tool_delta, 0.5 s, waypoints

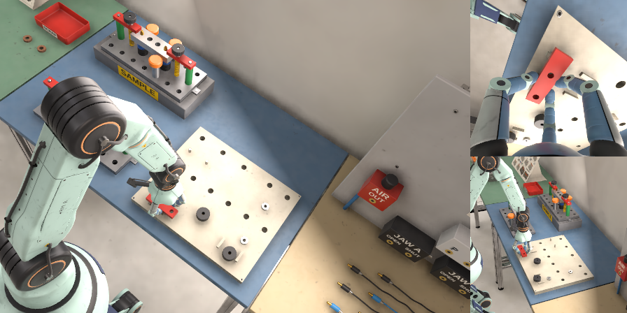R -28 1129 474, 0 100 0, 57 0 82, 26, tips 0 -27 146, 13 12 144, -15 11 145. Base. Camera 1149, 14 86 50, 99 -16 0

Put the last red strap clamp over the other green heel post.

R501499477500500500484t500516494i497488497m508486494
